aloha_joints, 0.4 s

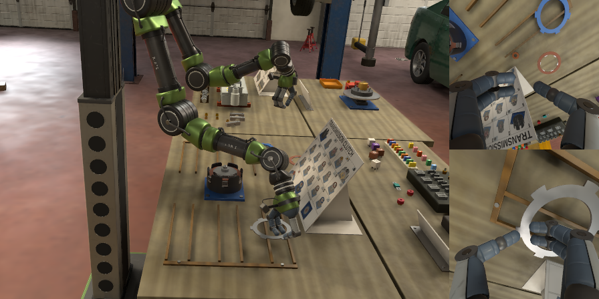R joints 29 13 74 -27 -52 -138, 522 -509 881, 1 -3 -100, -49 87 -3, 13, tips 0 -14 129, 12 16 132, -12 16 132. L joints -20 21 98 -38 -100 -123, 586 104 1092, -1 0 -100, 65 76 -1, 26, tips 0 22 129, 12 -21 131, -12 -21 130. Torso joints 781. Base. Camera 293 -1649 1650, 3 92 -40, 100 -1 5
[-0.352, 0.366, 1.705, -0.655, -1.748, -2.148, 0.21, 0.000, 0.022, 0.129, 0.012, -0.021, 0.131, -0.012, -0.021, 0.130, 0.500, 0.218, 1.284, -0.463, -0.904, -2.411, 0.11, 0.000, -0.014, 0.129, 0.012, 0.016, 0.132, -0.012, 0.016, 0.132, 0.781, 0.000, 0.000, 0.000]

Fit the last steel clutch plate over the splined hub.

[-0.353, 0.367, 1.703, -0.656, -1.748, -2.148, 0.21, 0.000, 0.022, 0.129, 0.012, -0.021, 0.131, -0.012, -0.021, 0.130, 0.336, 0.001, 1.643, -0.422, -1.053, -2.472, 0.00, 0.000, 0.002, 0.118, 0.012, 0.000, 0.123, -0.012, 0.000, 0.122, 0.781, 0.000, 0.000, 0.000]
